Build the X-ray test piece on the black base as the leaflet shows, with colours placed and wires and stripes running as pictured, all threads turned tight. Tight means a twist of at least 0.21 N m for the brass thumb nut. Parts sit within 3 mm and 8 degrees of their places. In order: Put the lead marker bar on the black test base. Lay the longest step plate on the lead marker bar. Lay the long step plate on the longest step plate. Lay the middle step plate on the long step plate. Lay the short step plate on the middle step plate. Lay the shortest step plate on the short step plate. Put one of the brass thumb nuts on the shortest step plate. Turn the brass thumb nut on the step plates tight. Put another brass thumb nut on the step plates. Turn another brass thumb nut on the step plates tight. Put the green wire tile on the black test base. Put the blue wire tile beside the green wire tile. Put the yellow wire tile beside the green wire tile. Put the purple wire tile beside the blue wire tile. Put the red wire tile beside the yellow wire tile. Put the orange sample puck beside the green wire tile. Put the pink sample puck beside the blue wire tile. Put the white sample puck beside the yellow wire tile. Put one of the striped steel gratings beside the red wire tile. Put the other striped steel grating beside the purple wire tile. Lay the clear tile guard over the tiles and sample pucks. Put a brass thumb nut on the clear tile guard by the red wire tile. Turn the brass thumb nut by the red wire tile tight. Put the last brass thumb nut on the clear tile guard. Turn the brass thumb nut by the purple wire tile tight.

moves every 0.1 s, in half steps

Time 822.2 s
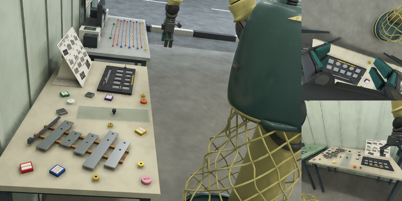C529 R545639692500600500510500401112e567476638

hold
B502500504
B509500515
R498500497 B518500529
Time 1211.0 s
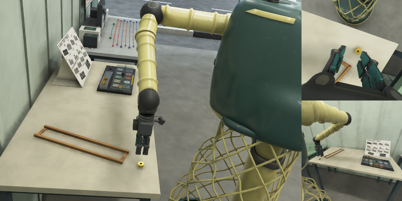C529 R518691482500600500512500401045e512573588

R508516458498476501500e500568483
R504514478498488501500e502548496
R503512491e502532503
Re501512502
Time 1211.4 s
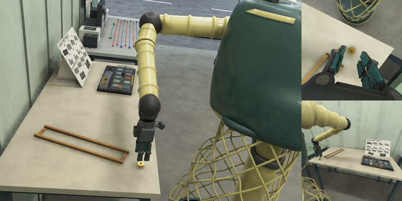C529 R519693477500600500520500402045e513584586

hold
hold
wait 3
R501500502
hold
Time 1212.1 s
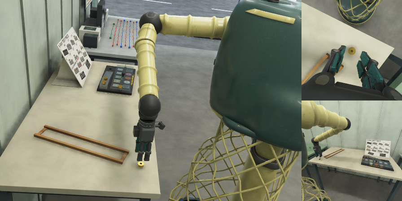C529 R519693477500600500520500402045e513585587

hold
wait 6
R500516500
R500534500502500499500e502528496
R502548499e507558503
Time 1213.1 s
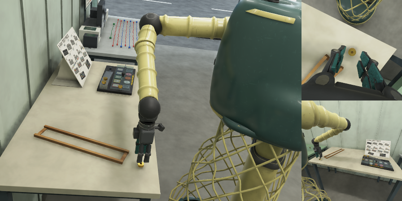C529 R519697477500600500520500402045e513587586

R502550499e511574509
R500542500e509554506
R500528500e504526499
R502514499e502510499
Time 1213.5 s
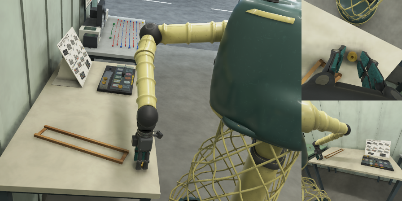C529 R519706477500600500520500402045e514598587

R502506499
hold
hold
R500498500500500500468
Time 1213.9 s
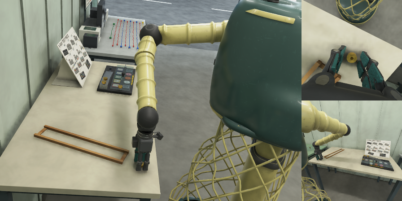C529 R519706477500600500520500402045e515599587

hold
R500500500
hold
hold
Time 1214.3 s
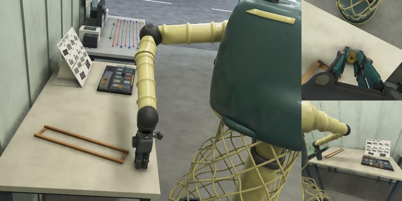C529 R519706477500600500520500402023e515599587

hold
R500488500
R500472500
R499448506e496470512
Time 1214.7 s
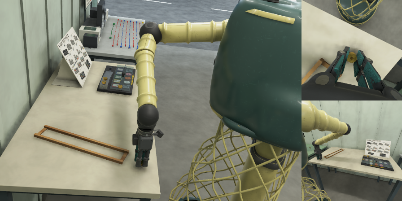C529 R519702477500600500520500402023e514597587

R499430513e497462524
R494428533e499452544
R493438553500498500500e503452561
R488458578e511464580
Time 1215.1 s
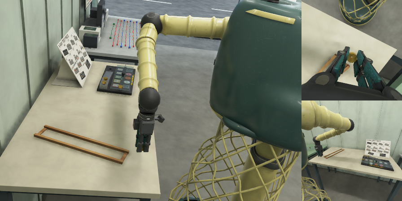C529 R518689484500600500520500402023e514587596

R485478595e517470592
R485492605502498499500e522472596
R486498607502496499500e527474596
R483498606e532480597
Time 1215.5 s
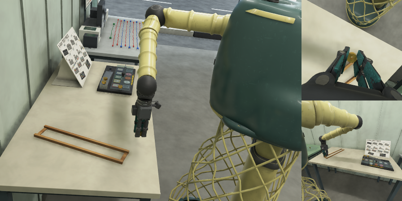C529 R514686509500600500522500402023e519581617

R484500608500498500500e536478592
R484500608500498500500e539476589
R484500608e544478589
R484500608502498499500e547482586
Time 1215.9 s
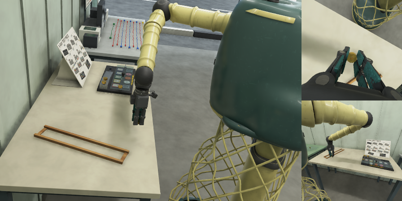C529 R511686529500600500523500403023e528577637

R483498606502496499500e548480581
R485500605e552478579
R484498608500498500500e554478575
R484500608500498500500e557482572
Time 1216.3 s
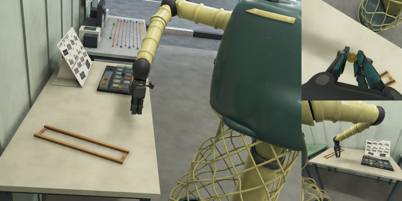C529 R507686553500600500525500403023e539572655

R483498606e558482567
R484500608502498499500e559484564
R484500608e561488560
R483498606501498502500e559484554
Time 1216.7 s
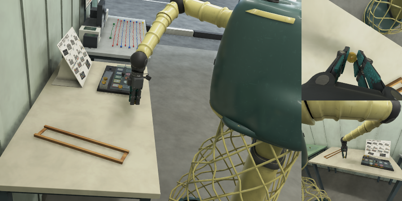C529 R503686579500600500527500404023e552569669

R485498605501496502500e559484551
R486498607e559488547
R486502607502498499500e555492542
R483498606e557494541
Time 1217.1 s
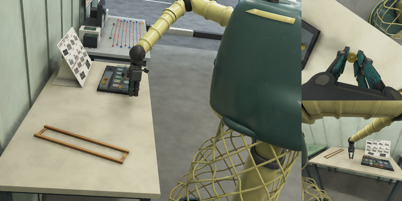C529 R499686602500600500529500404023e565567680

R483498606500498500500e554494536
R485500605e551496533
R483498606500498500500e549496529
R484500608502496499500e548498528
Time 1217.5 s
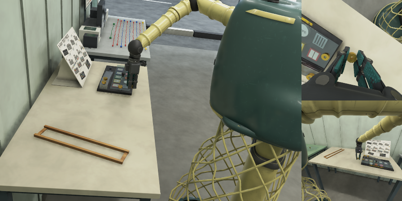C529 R496686626500600500531499405023e577566687

R484498608e543502524
R483498606501498502500e538502520
R485500605501498502500e537504518
R483500606e529506514
